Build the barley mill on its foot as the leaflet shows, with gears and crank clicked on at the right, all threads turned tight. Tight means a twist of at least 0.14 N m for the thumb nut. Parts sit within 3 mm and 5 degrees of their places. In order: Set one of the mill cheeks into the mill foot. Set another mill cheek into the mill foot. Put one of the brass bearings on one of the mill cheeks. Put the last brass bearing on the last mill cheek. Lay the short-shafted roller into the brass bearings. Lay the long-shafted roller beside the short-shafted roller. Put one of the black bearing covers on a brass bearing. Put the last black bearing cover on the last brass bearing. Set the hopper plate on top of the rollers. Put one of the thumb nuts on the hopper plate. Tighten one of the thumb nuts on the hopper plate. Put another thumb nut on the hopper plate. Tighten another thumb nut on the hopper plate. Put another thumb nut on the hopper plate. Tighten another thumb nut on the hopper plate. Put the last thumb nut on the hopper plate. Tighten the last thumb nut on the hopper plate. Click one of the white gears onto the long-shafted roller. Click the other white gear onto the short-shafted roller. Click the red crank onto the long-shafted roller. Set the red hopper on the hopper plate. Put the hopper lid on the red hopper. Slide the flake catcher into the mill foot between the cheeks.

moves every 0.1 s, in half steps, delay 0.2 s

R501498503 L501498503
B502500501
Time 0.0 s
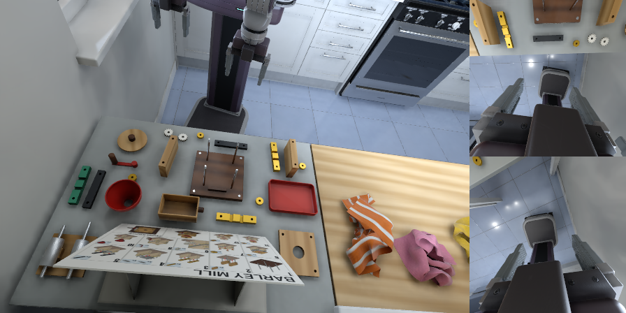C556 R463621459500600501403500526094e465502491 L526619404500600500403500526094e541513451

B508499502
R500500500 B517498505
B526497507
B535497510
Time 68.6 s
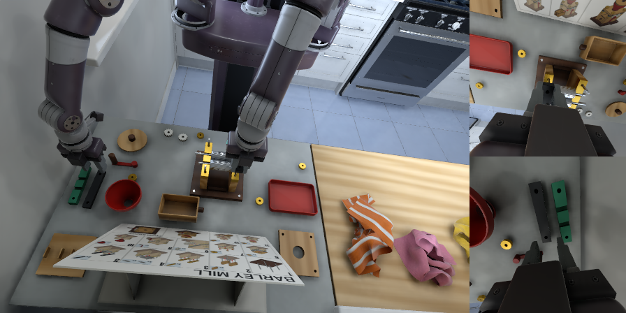C556 R421669341500600501400500505037e443555376 L525641333499600501400499505021e545529372

hold
hold
L501498503500498500500
hold
hold
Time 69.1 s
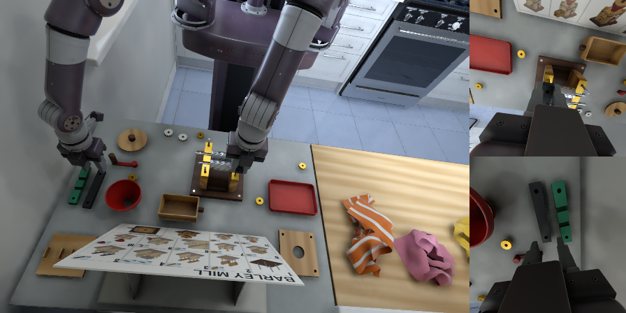C556 R421669341500600501400500505037e443555376 L525641333499600500400499505021e545529372

hold
L500508504501502498500
L497516505
L497524505
L501526503
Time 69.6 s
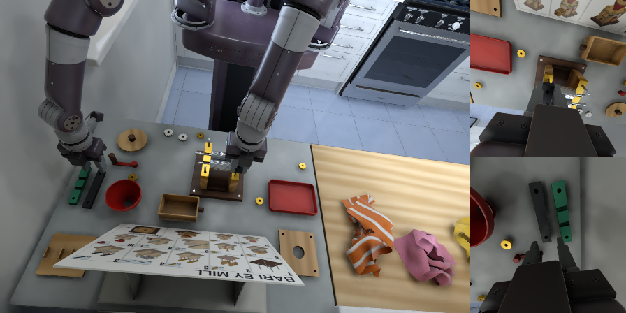C556 R421669341500600501400500505037e443555376 L524642334500600501400499505021e545530372

L504530502
L504530502
L504528502
L504522502
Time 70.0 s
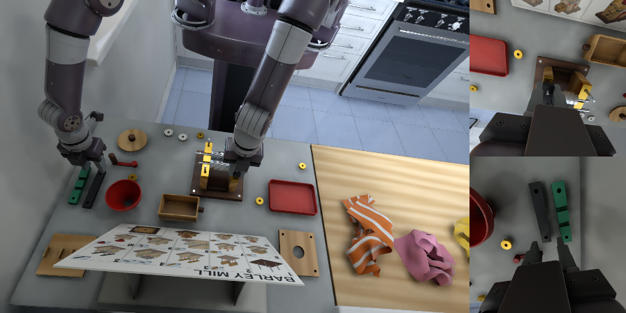C556 R421669341500600501400500505037e443555376 L524649334500600501400500505021e544534370

L504514502
hold
hold
hold
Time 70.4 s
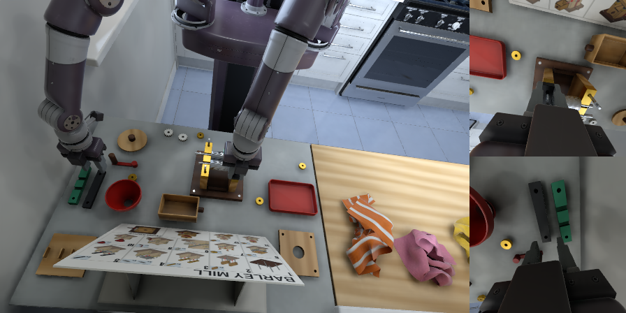C556 R421668341500600501400500505037e443555376 L524652334500600500400500505021e543537369

L504504502501500498515
hold
hold
hold
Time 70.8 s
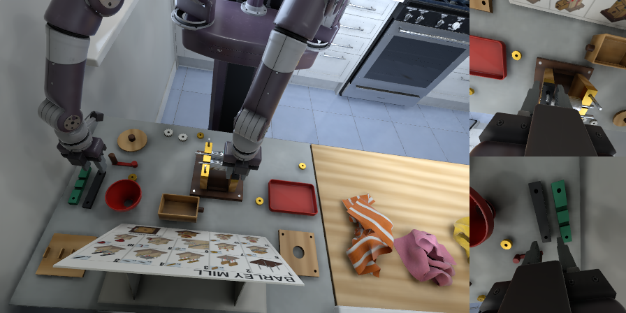C556 R421669341500600501400500505037e443555376 L524653334501600500400501505036e543537368

hold
hold
hold
hold
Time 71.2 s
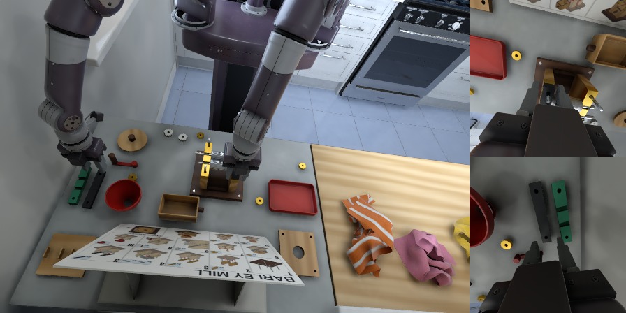C556 R421669341500600501400500505037e443555376 L524653334500600501400500505036e543538368

R504514500
R506528501500502500500 L501498503
R506536501
R504534500
R504530502
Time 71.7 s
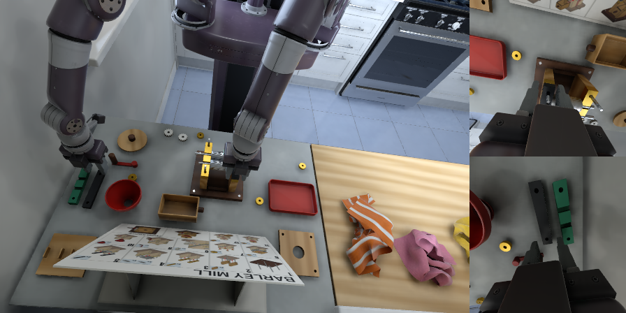C556 R422672341500600501400500506037e443558376 L524653334500600501400500505036e543538368

R504520502
R502510501
hold
R501498503
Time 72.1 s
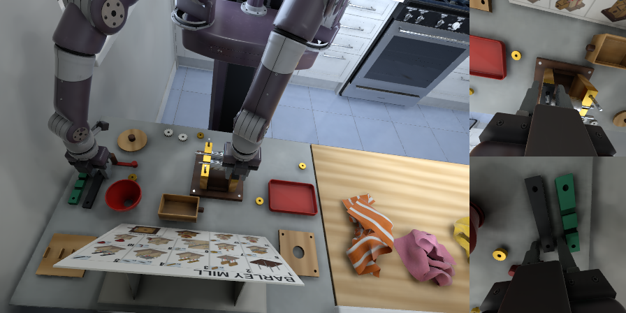C556 R422678341500600501400500506037e443564375 L524653334500600501400500505036e542538368

R501496503500500500463
hold
hold
hold
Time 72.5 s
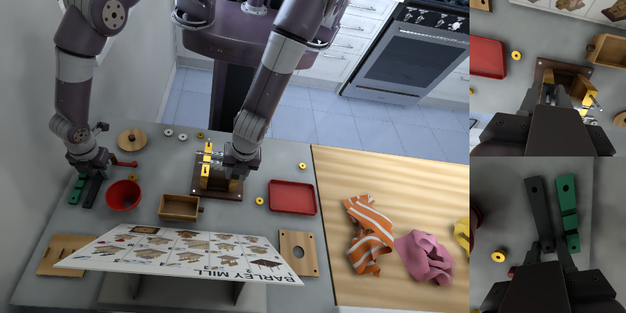C556 R422679341500600501400500506021e443564375 L524653334500600501400500505036e542538368

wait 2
R504472502 L502478501496500503500
R507446504 L506456501493500505500
R521418506 L521436508484500510500
R543406513 L536428518473498513500
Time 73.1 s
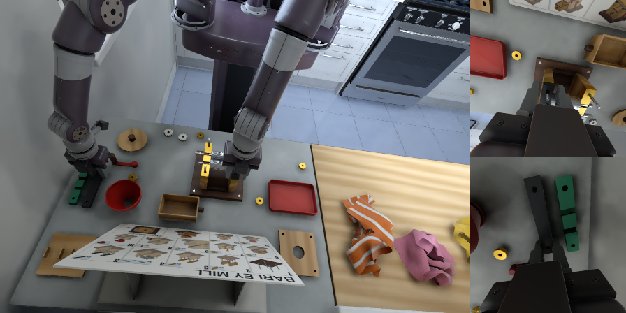C556 R422676340500600501400500506021e443563375 L524650334499600499400499505036e543536369

R569414519 L551432528469496513500
R583432522 L555442533470496514500
R568460516501498498500 L544462524479496510500
R545480509 L531482514487496504500
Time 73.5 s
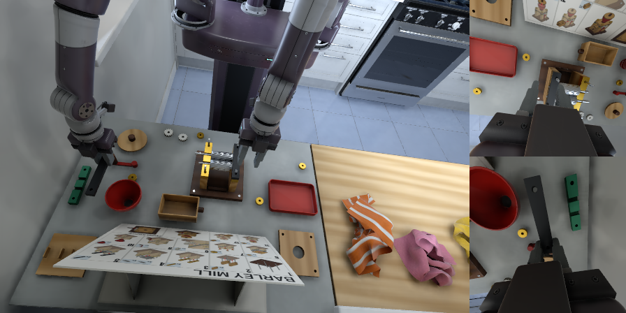C556 R432659344499600500400499506021e449545377 L532636338490598480400491504036e550520377

R530490506 L522494509492498503500
R528492507 L519494512494498504500
R529490508498500499500 L521490513494498504500
R529488508 L521488513492498503500
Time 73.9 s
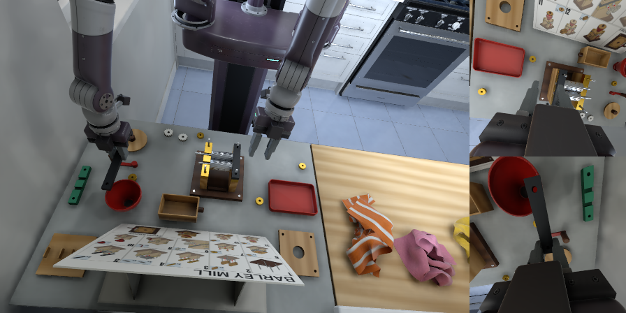C556 R441655346500600501400500505021e455538378 L538633341487595470401488503036e555514381

R529488508 L521488513492498503500
R536488509 L522486514490498502500
R564480515 L532480516485494503500
R592472522 L541476521481492506500
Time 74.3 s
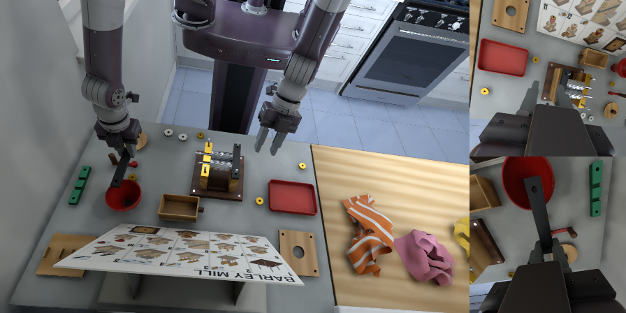C556 R447653347500600500400500505021e458535379 L542630343485592465401485503036e557511383

R609468528 L538478522484494505500
R612468527 L528484516489496504500
R610470527
R608470526 L504498502
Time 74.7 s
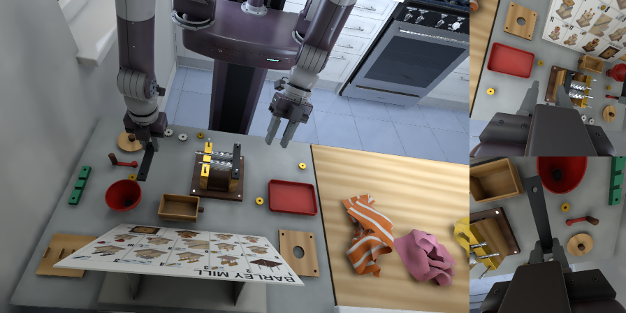C556 R466647352499600500400499506021e469528381 L549626347484587454402482500036e562508387

R608470526499498497500
R607470527
R601476526
R586486521
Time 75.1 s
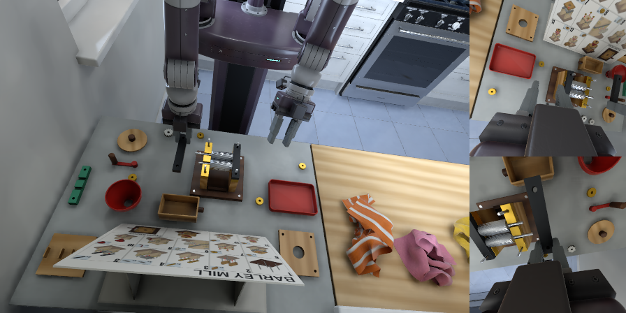C556 R488641357499600499400499505021e484521386 L550626347484587453402482500036e563508387

R557502516
R528512507
R510512503
hold
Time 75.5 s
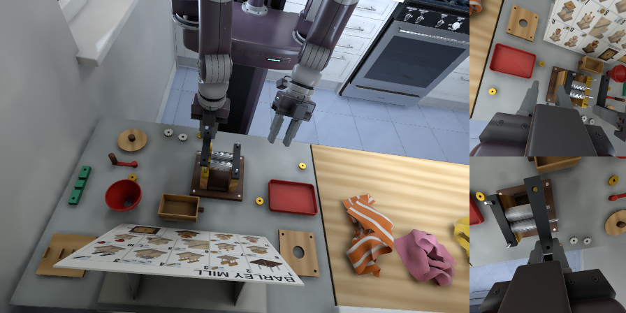C556 R502640361499600500400499505021e495519389 L550626347484587453402482500036e563508387

hold
hold
hold
hold
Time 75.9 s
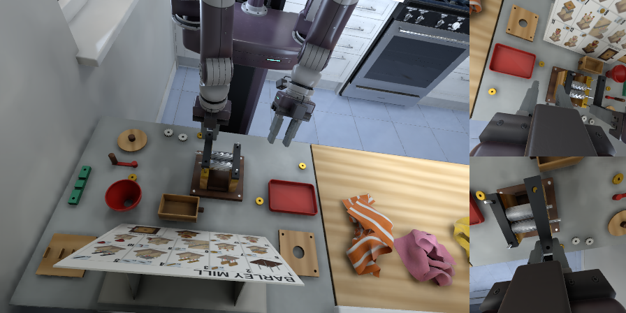C556 R503641361500600500400500505021e496520388 L550626347484587453402482500036e563508387

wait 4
R499498502
hold
hold
R499500502
R501510503
R500520504
R500524504
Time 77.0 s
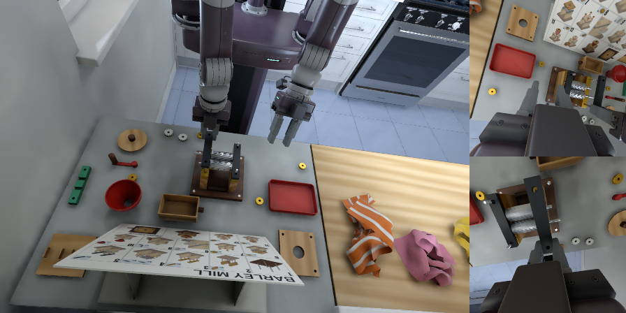C556 R503642361500600500400500505021e495520388 L550626347484587453402482500036e563508387

R499526502
R499530502
R499532502
R499528502
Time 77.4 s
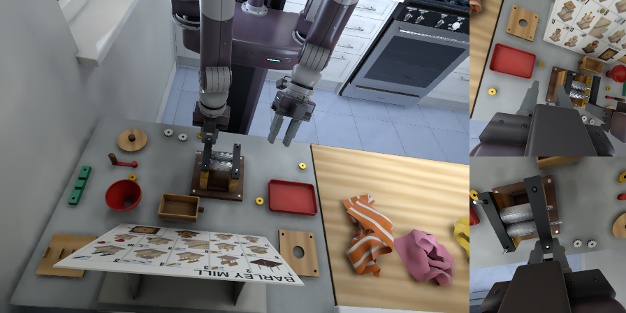C556 R503647361500600500400500505021e496524386 L550626347484587453402482500036e563508387

R499522502
R498512504
hold
hold
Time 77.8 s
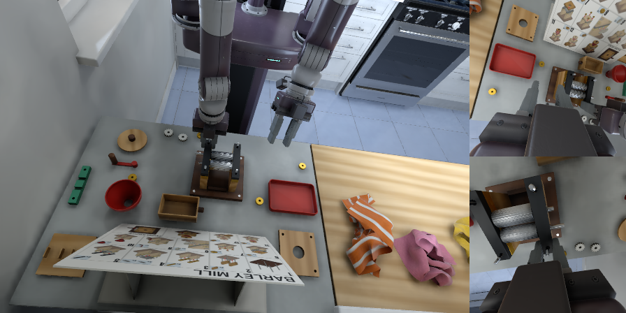C556 R503653361500600500400500505021e497529383 L550626347484587453402482500036e563508387

R499502502500500500515
hold
hold
hold
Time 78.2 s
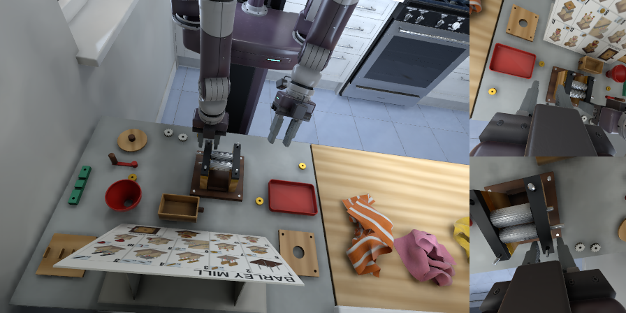C556 R503653361500600500400500505036e497529382 L550626347484587453402482500036e563508387

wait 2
R499478502500498500500
R496456503500492500500
R482438500500482500500
R465432498502472501500 L500498504498500499500
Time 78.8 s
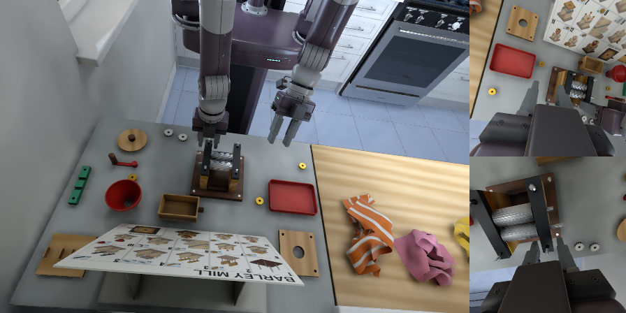C556 R503650361500600500400500503036e497528383 L550626347484587453402482500036e563508387

R445438493502466501500
R429450489502464501500
R419462488502464501500
R415472491501466503500
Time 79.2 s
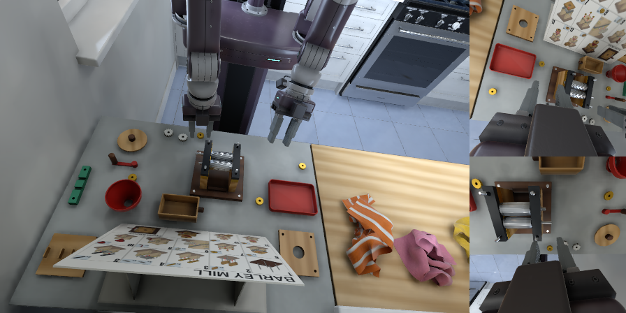C556 R494638360500600500402500483036e491518389 L550626348484586452402482500036e562508387

R413478490501466503500
R413478490501464503500
R413480490501466503500
R416478489499466502500
